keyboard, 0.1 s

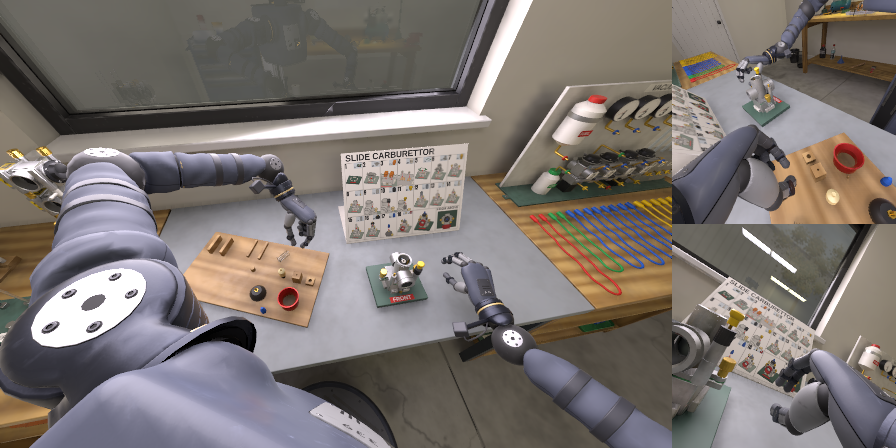R 317 559 331, -16 70 70, 5 -70 71, 23, tips 15 28 124, 24 66 125, 6 66 126, -10 40 66, -21 39 60. L -107 520 392, -15 89 -42, -97 -5 24, 4, tips 16 -33 122, 17 -59 123, 6 -44 73, -10 -40 65, -21 -39 59. Base. Head 32 48. Camera 631, 0 74 67, 100 0 0

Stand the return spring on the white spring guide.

L> a11 f11 w5 k3 e2 z15
